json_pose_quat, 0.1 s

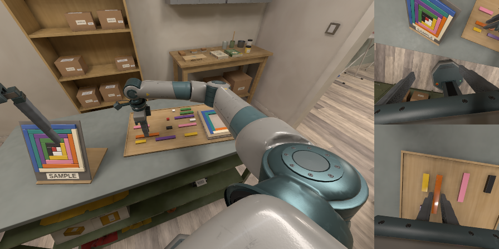R 643 -207 897, 0 0 -100, 88 -48 0, 23. L 494 124 1183, 0 0 -100, 0 -100 0, 128. Base. Head -40 44. Camera 120 -53 1440, 55 -46 -69, -64 -77 0
{"right": {"position": [0.643, -0.207, 0.897], "rotation": [0.000, 0.860, 0.511, 0.002], "gripper": 0.023}, "left": {"position": [0.494, 0.124, 1.183], "rotation": [0.000, -1.000, -0.001, 0.001], "gripper": 0.128}, "base": [0.000, 0.000, 0.000], "head": [-0.692, 0.765]}

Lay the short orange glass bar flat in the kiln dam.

{"right": {"position": [0.643, -0.206, 0.886], "rotation": [0.000, 0.860, 0.510, 0.002]}}
